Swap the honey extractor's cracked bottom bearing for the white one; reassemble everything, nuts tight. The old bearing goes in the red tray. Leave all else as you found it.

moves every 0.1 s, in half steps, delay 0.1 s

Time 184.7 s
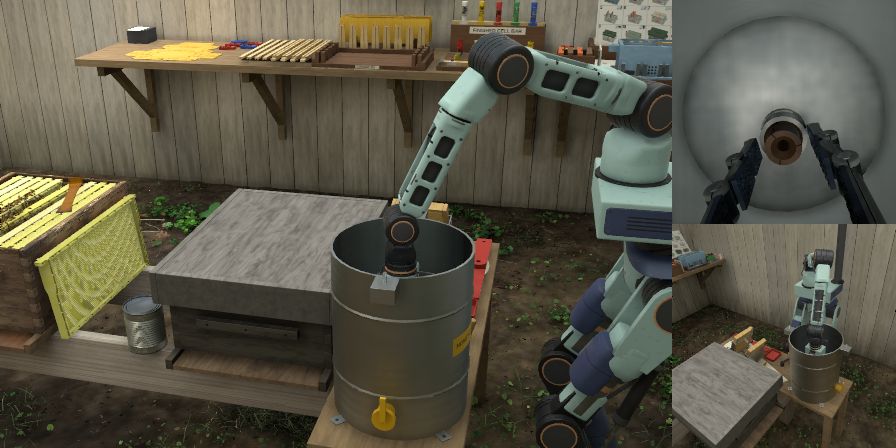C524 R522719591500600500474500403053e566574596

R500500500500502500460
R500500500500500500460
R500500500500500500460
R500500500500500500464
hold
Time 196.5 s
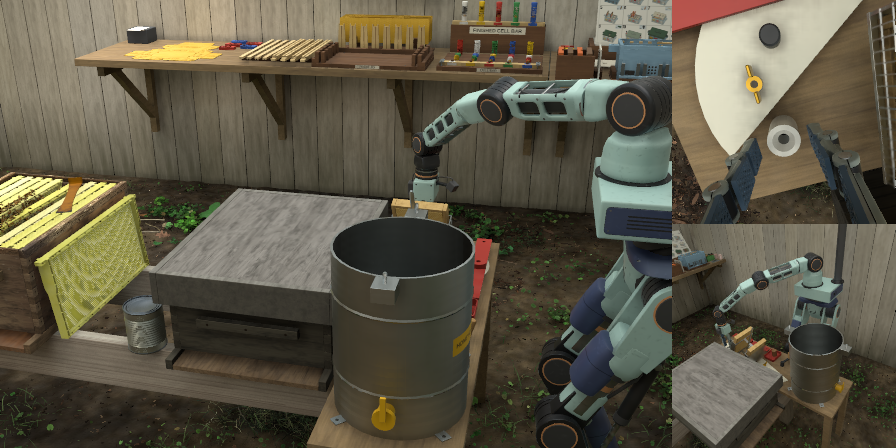C524 R554736763500600499474499403054e591622698

R502518501
hold
hold
hold
R497500501500500500460
R497500501500500500460
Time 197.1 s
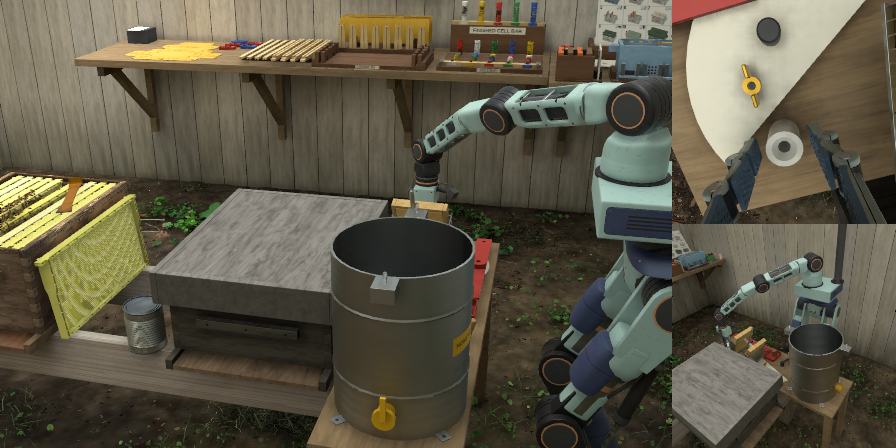C524 R554738763500600500474500403054e592625698

R502500501500500500460
R503500499500500500460
R500500500500500500464
hold
hold
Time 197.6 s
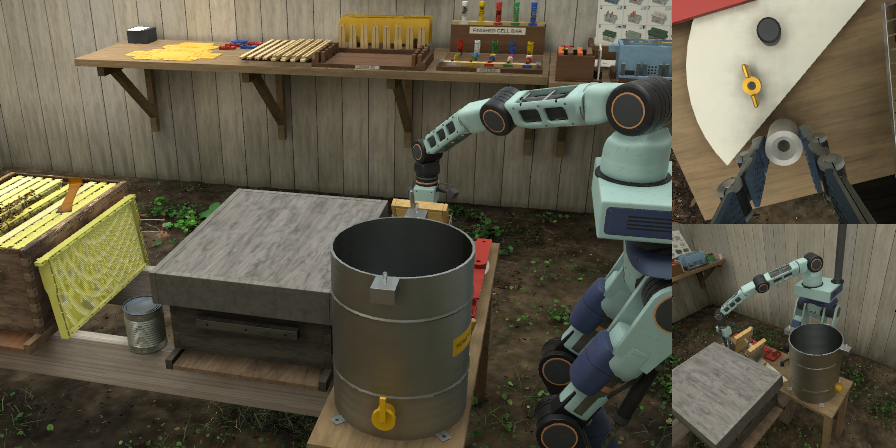C524 R554738764500600500474500403035e592625698

hold
hold
hold
R500474500
R500446500
R498416499
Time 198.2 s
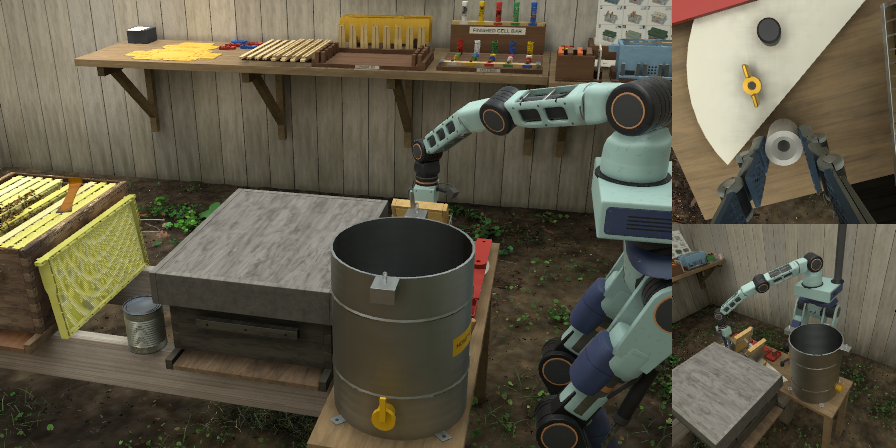C524 R554734764500600500474500403034e590617698

R501404498e476400490
R500394500e480406485
R500392500
R499390502
R500394500
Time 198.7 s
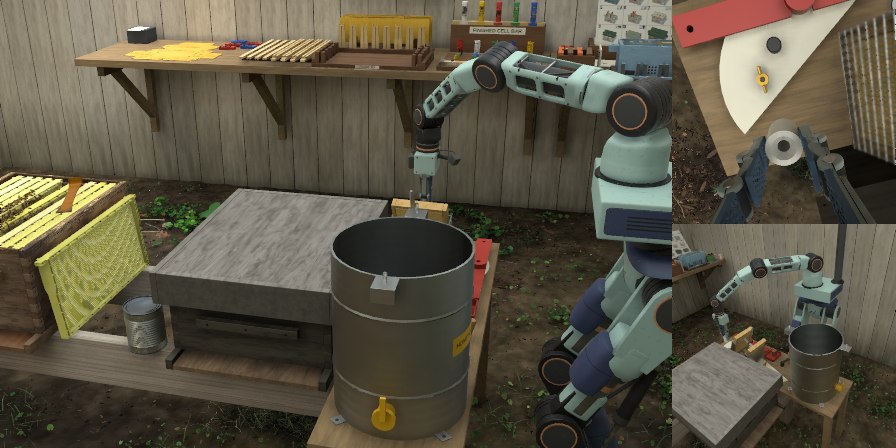C524 R554707763500600500474500403034e586591695

R499392502
R498394499
R498398499
R498404499
R499424493
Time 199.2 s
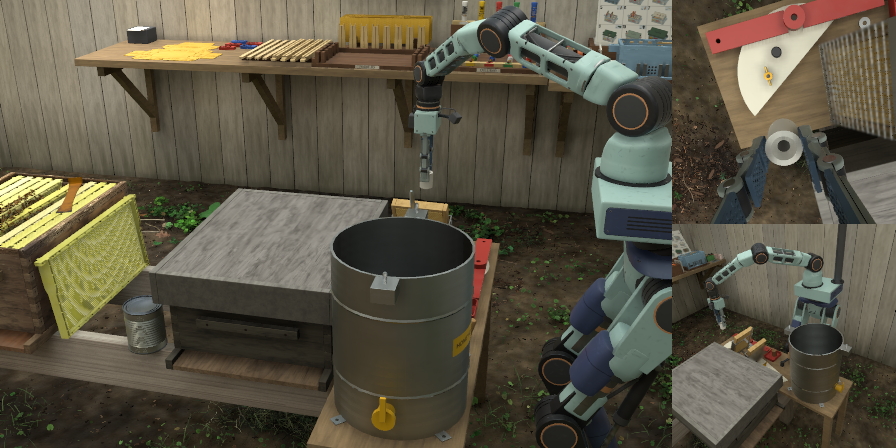C524 R554678763500600500474500403034e588573690

R497444483
R491456457
R485458429
R481460409e486430427
R480464402
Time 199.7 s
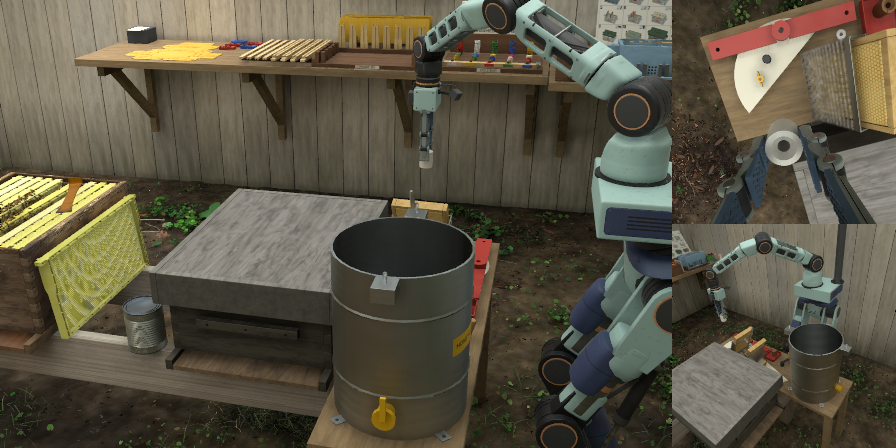C524 R552664752499600500474500403034e587557678

R480466400
R481466401
R481466398
R480468400
R480468400499500497500
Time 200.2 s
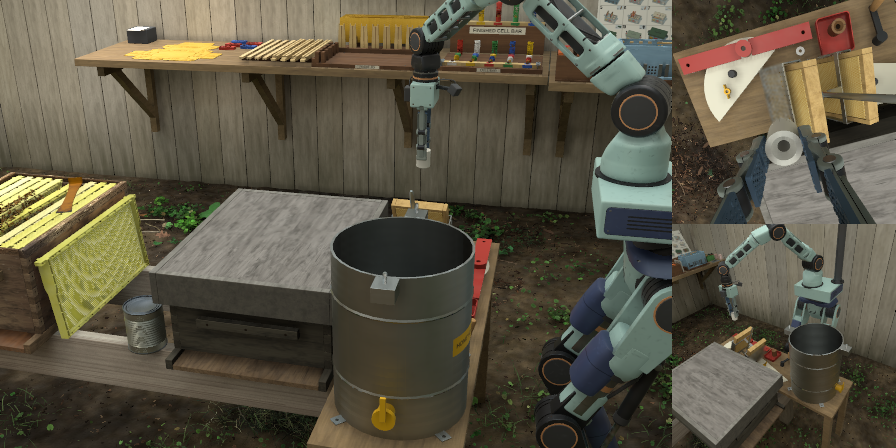C524 R546654721499600500474500404034e588541658

R480466400
R480466400
R480466400e521468437
R480466400e523470438
R481468398500498500500
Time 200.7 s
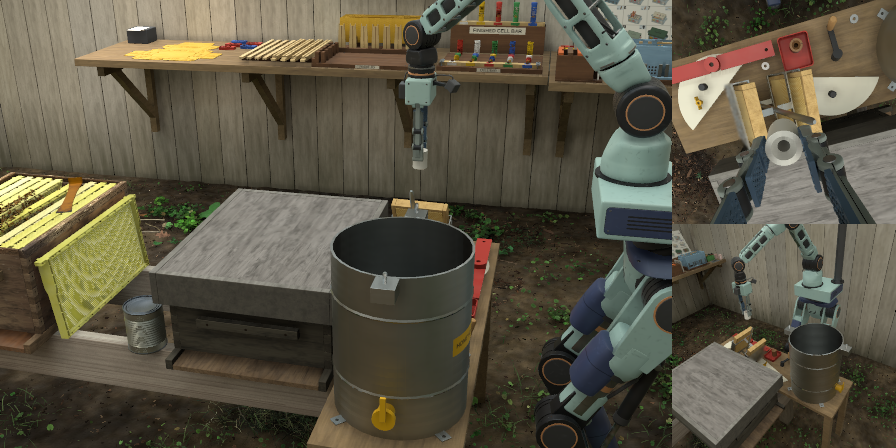C524 R541646696500600500474500404034e594531640

R480468400
R480468400
R480468400
R480470400
R481474398
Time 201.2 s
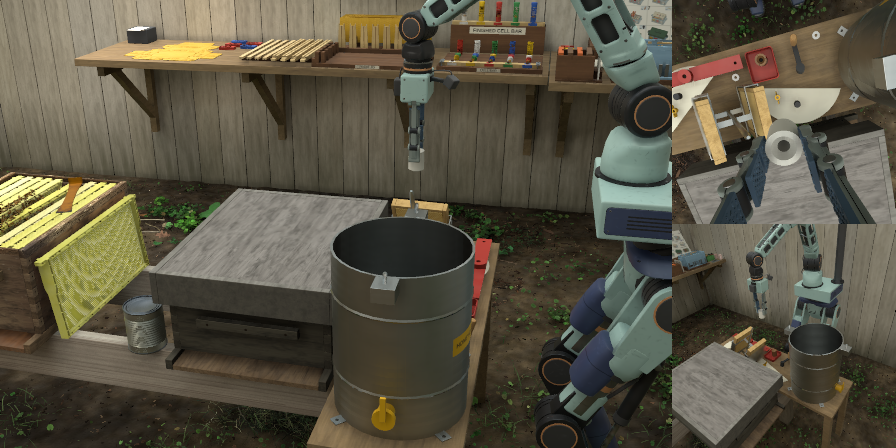C524 R536637669500600501474501403034e603524628

R480478395
R480484395
R477488396
R477494396
R478498394
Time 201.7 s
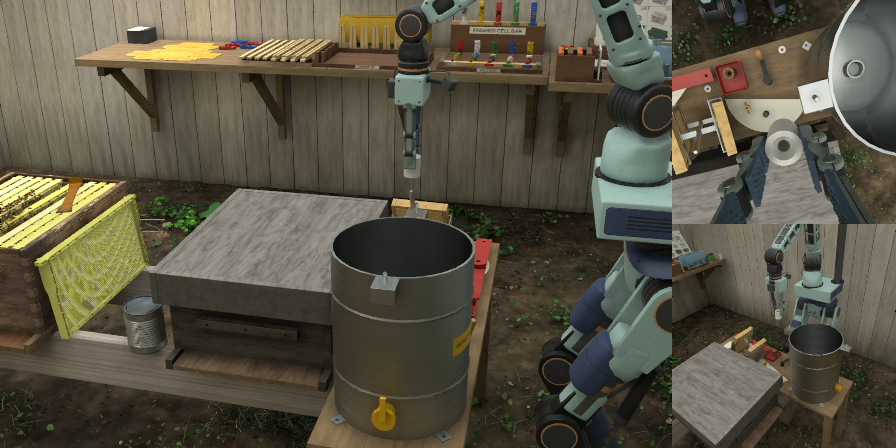C524 R531632640500600501474500403034e606523620

R481502393e495508461
R480502395
R480502395
R479506397
R480516402
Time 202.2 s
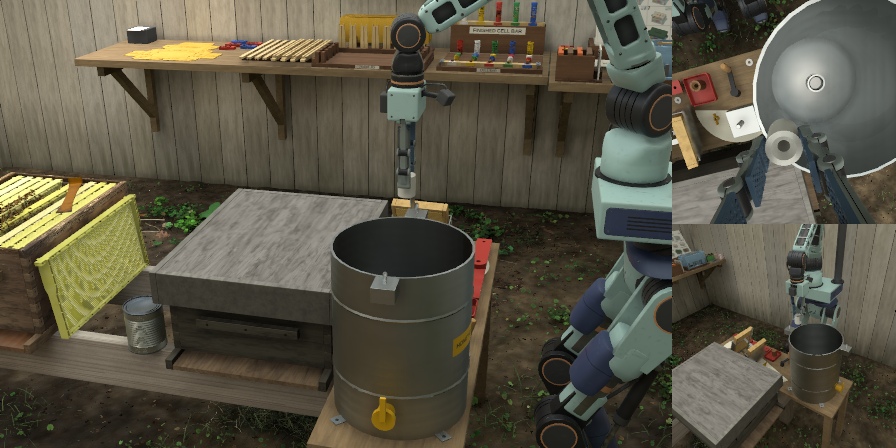C524 R525632611500600501474500403034e604526609

R483530410
R487556433
R492584455
R496602478
R500608491
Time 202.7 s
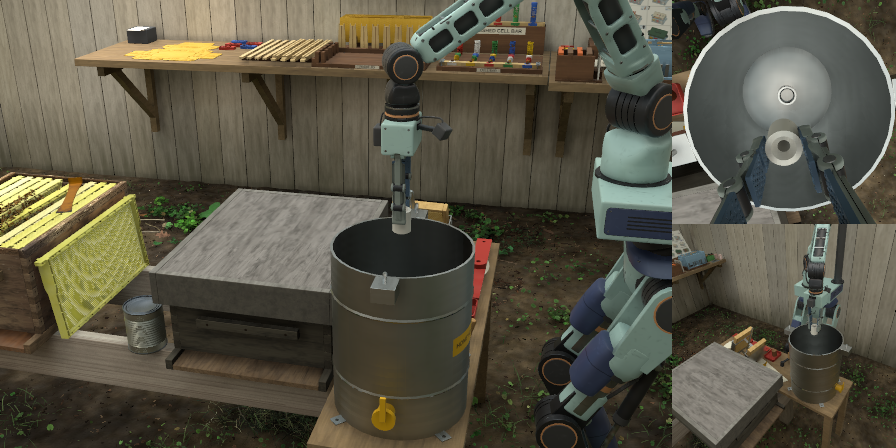C524 R522647592500600500474500403034e595534601

R500606500
R502606501e456546480
R502608501
R502608501
R501602503
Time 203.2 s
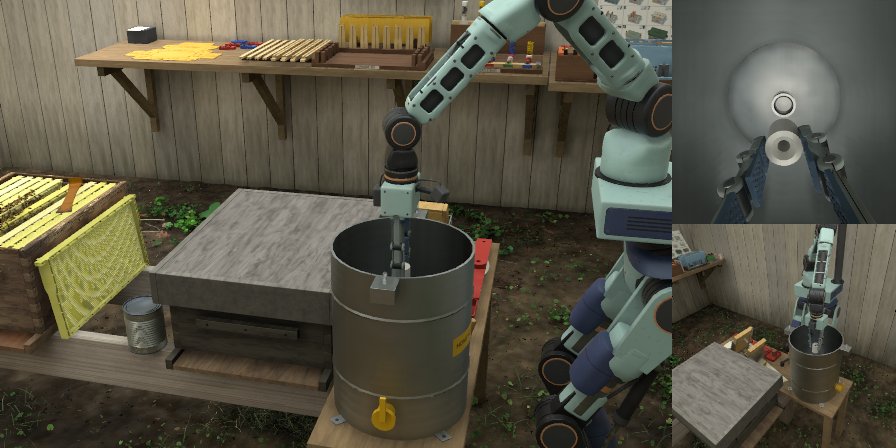C524 R522677591500600500474500403034e582548596

R500594500
R500576500
R500552500
R502524501
hold
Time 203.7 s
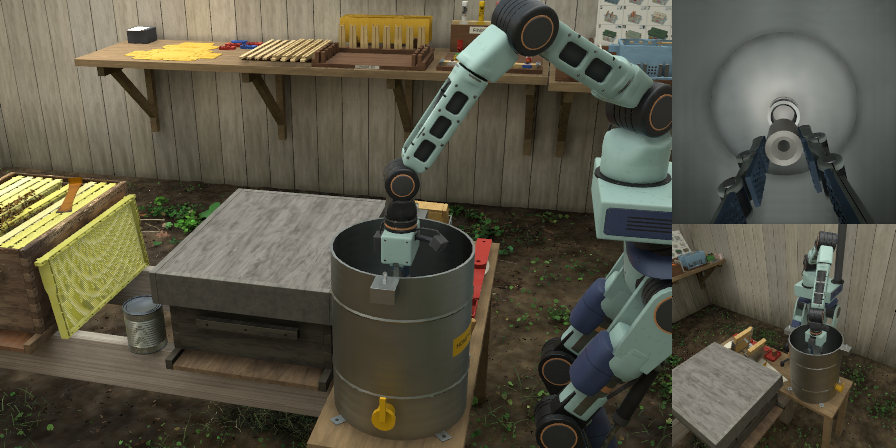C524 R522698592500600500474500403034e574558595

R500498500
hold
R500504500
R500520500
R498538499
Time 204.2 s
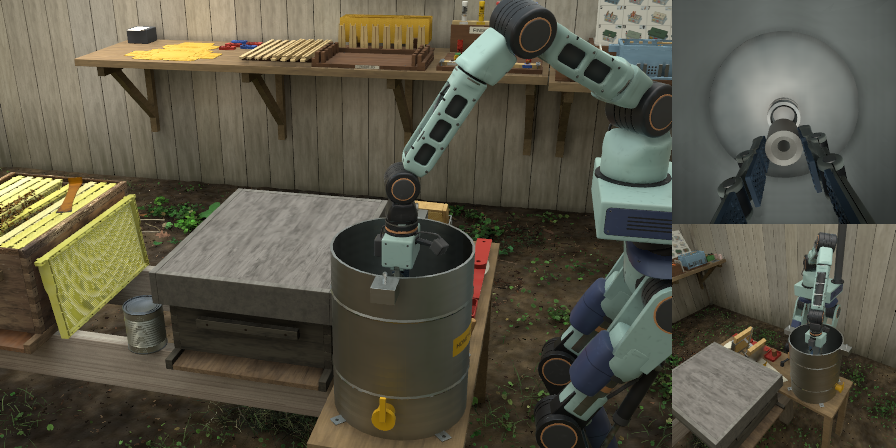C524 R522699592500600500474500403034e574560595

R500554500
R500558500500502500500
R502550501
R500536500
R500526500
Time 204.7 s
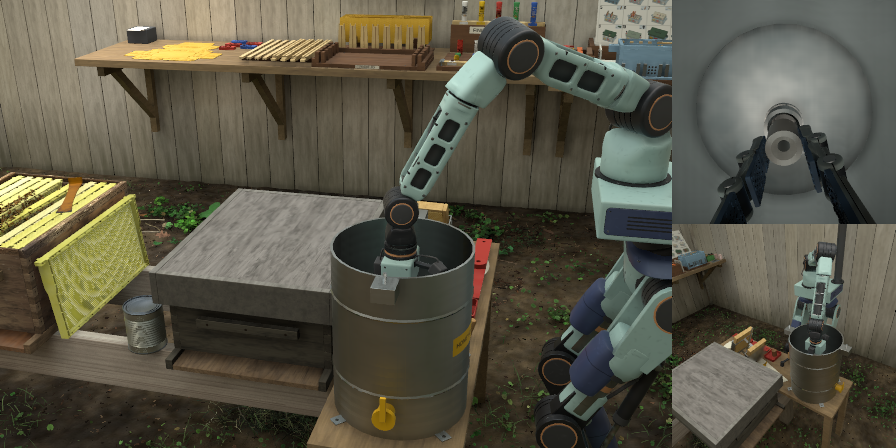C524 R522713591500600500474500404034e569569594

R500522500
R500522500
R500522500
R500522500
R500518500
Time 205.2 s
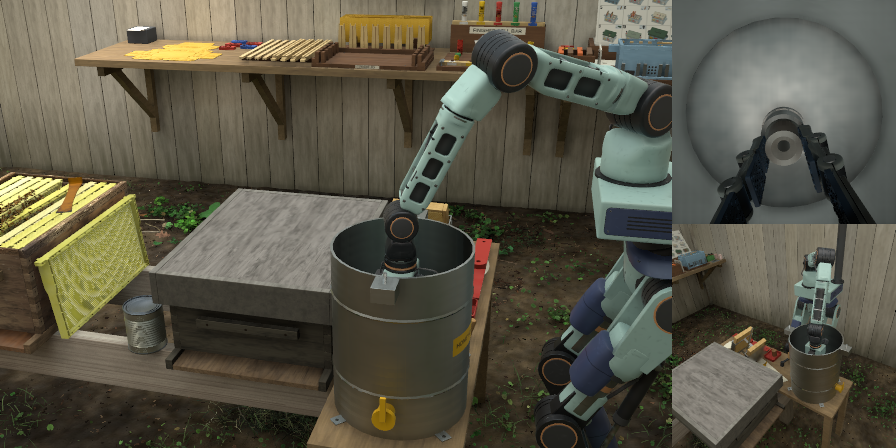C524 R522719592500600500474500404034e567575594

R501512498
hold
hold
R501502498500500500519
R501498498
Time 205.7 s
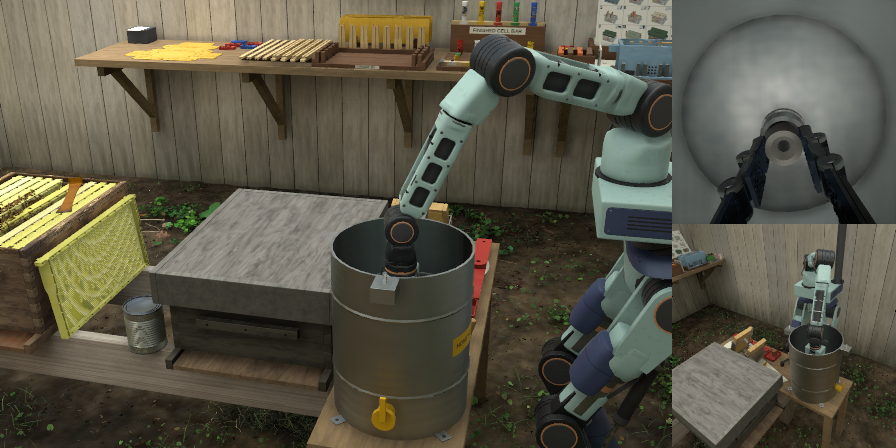C524 R522720592500600500474500404035e566575594

R500496500
hold
hold
hold
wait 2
R500474500
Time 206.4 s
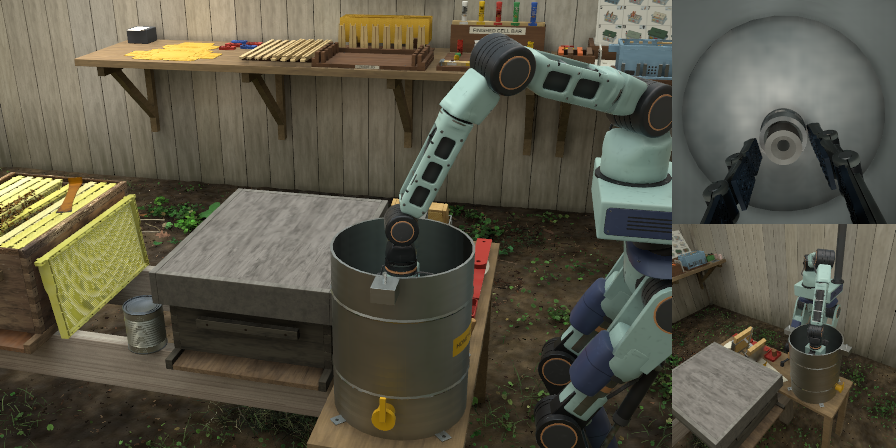C524 R522719591500600500474500404054e567575594

R500444500
R498416499
R500400500
R497390501
R500390500e547430500
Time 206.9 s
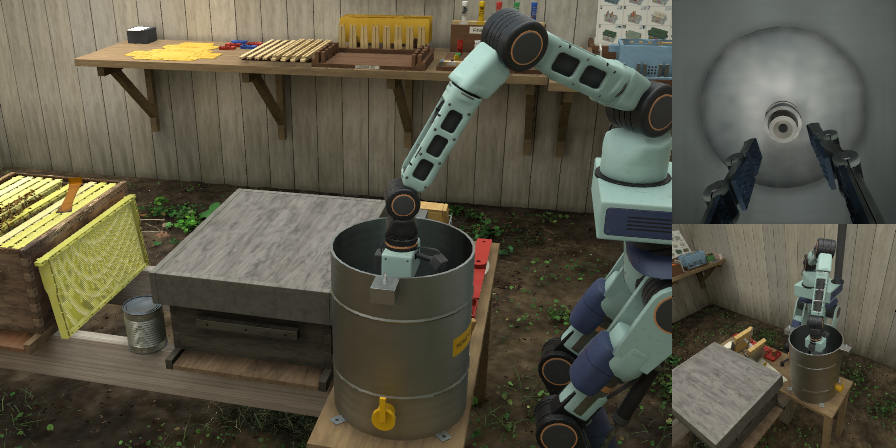C524 R522700591499600500474500404054e575557596

R500390500e550434499
R498388499
R497390501501502498500
R497392501502508501500
R499390502503518504500
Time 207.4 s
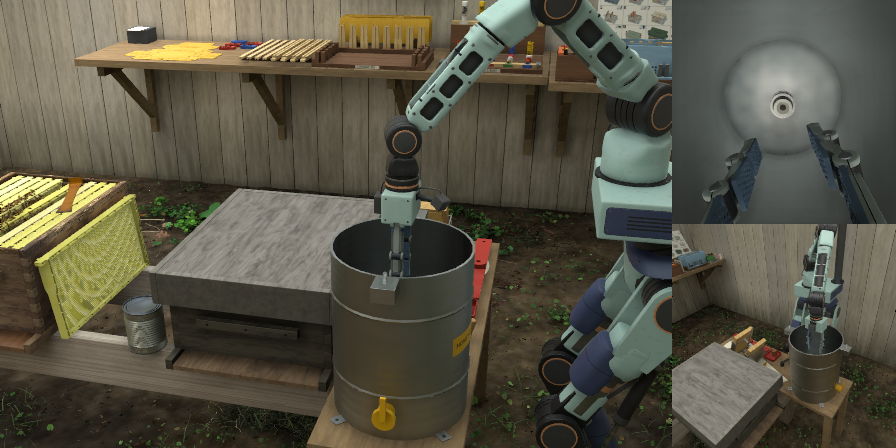C524 R522669592499600500472499404054e589540597

R500390504504528505496
R501396516505536507500
R501406530505542507495
R506436555505542507500
R507468573507542508500
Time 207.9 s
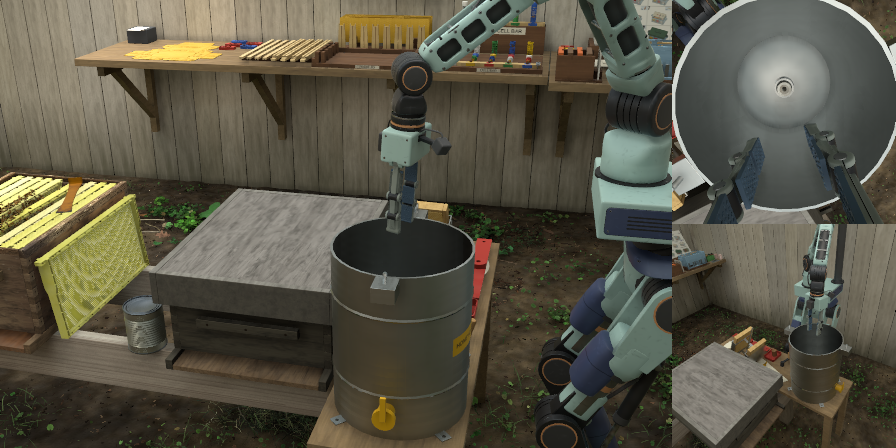C524 R522641596493600504444500417047e604529600

R510488595510544507500
R511494605510548507495
R513496610510550507500
R514498613512550506500e500502496
R515500611513550505500
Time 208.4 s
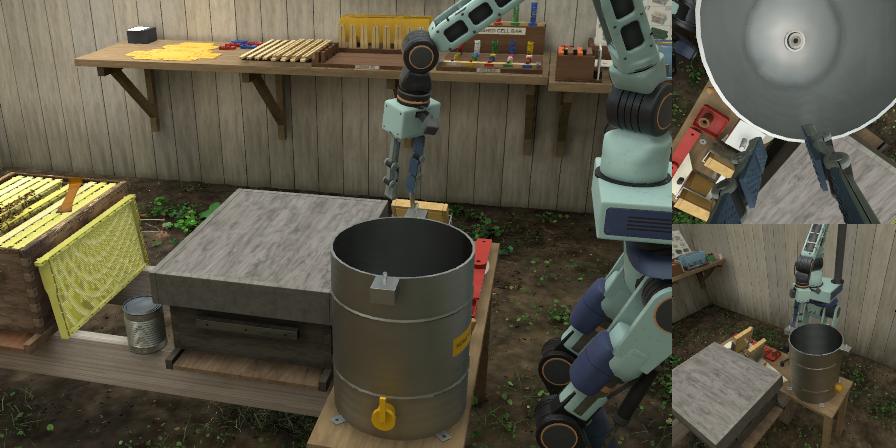C524 R525638624490598515414499449043e607526603

R513502610513550505495
R515504611514550503500
R517510612515550501500
R514520608513550500500
R513528606513550500495
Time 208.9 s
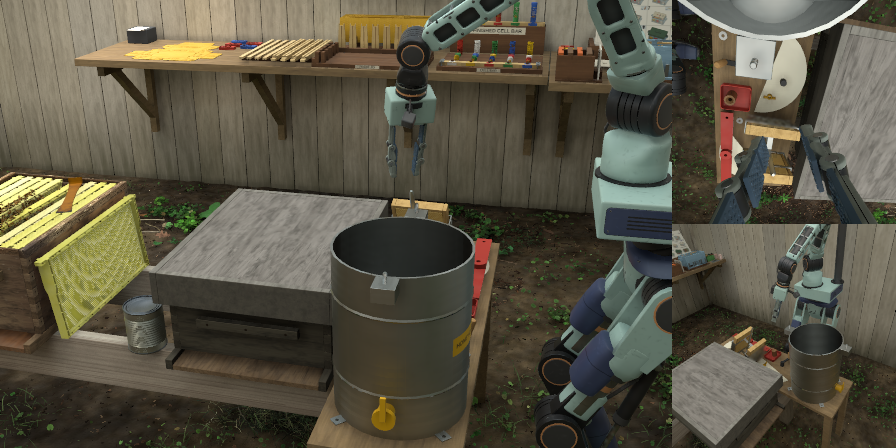C524 R529640654499595530400500494038e598532602

R514538604513546500500
R514546599512540499500
R514554595508530497500
R511554584505520498500
R508544563504510500500
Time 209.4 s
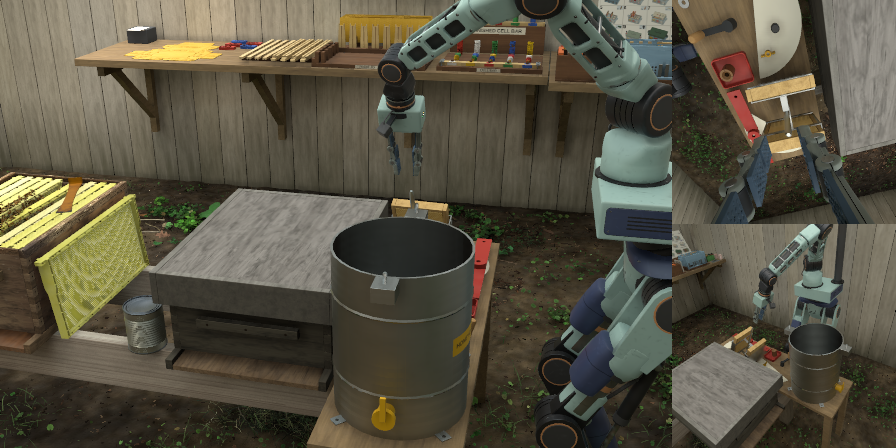C524 R533654684514592537406501533032e579546607

R507530539502504501500
R504516518
hold
hold
hold
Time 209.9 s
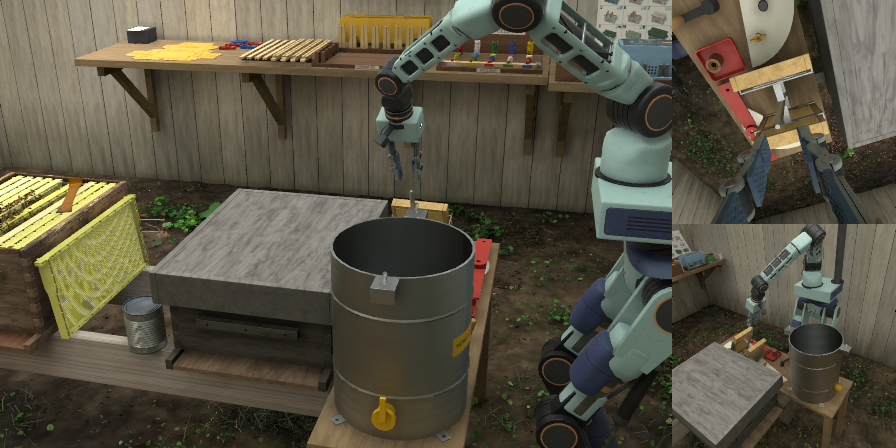C524 R534658689514592537406500535032e576549610

R505516498503494499500
R513536497503492499500
R513554509503494499500
R511564522502496501500
R511562526
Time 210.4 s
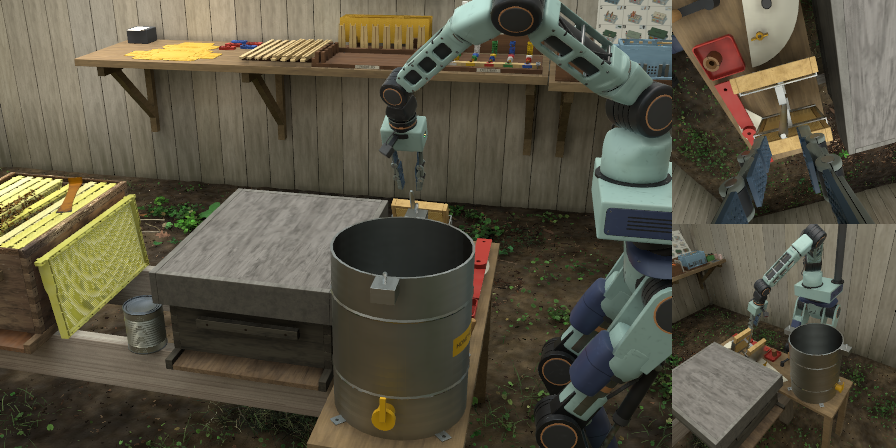C524 R536667690513591540405500531032e573553611

R509552522
R505536516
R504524509
R502510505
R501504503
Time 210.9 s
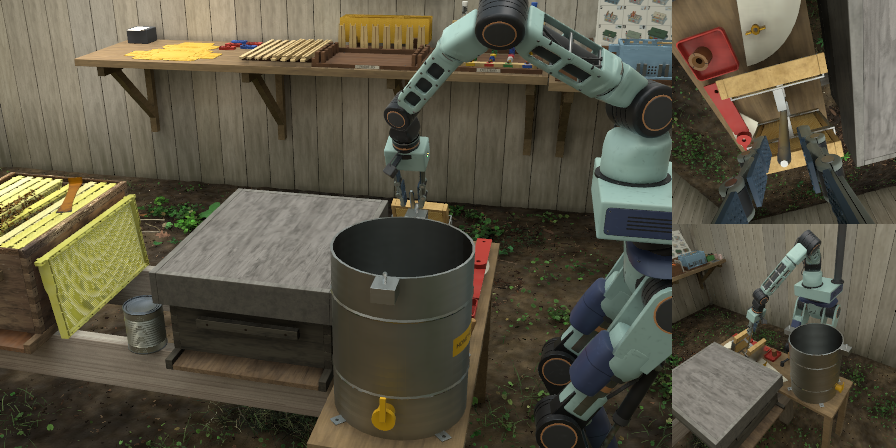C524 R537678695512591540405500530032e569558615

hold
hold
R501500498500500500467
hold
hold
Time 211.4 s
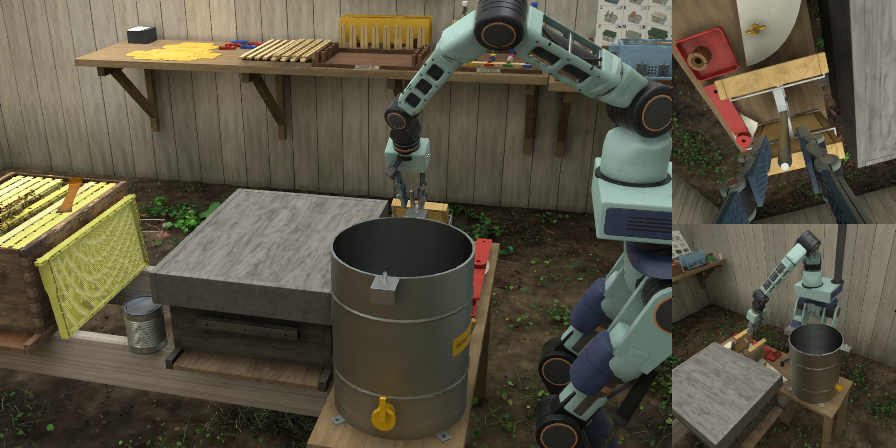C524 R537678695512591540405500530021e569558615

hold
hold
hold
hold
hold
